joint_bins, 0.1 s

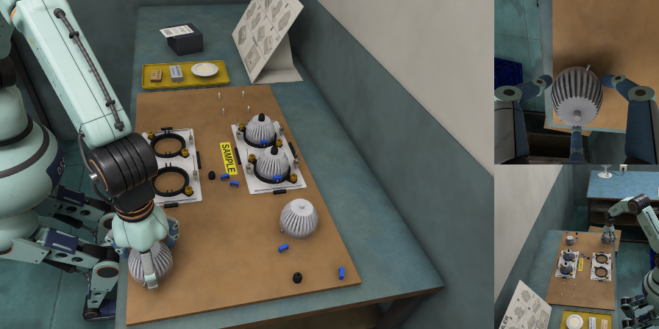R joints 53 34 96 11 46 -37, 296 -421 41, -1 1 -100, 91 -40 -1, 84, tips 0 -50 146, 43 25 147, -44 25 146. Torso joints 206. Base. Camera 377 -807 637, 19 70 -69, 98 -22 4

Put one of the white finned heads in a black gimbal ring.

128 128 128 128 128 128 130 128 131 128 126 127 128 131 127 128 128 128 128 128
